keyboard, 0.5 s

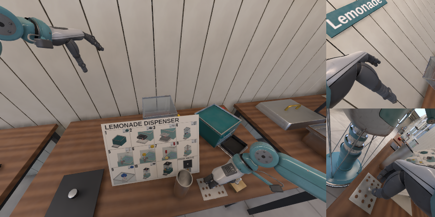R 222 535 143, 0 100 0, -99 0 -16, 32, tips 15 23 124, 21 70 125, 4 70 125. L -282 128 463, 16 89 43, -32 46 -83, 96, tips 15 12 123, 21 -106 124, 4 -106 125. Base. Head 6 40. Camera 603, 0 65 76, 100 0 0

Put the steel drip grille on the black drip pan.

R> d2 f39
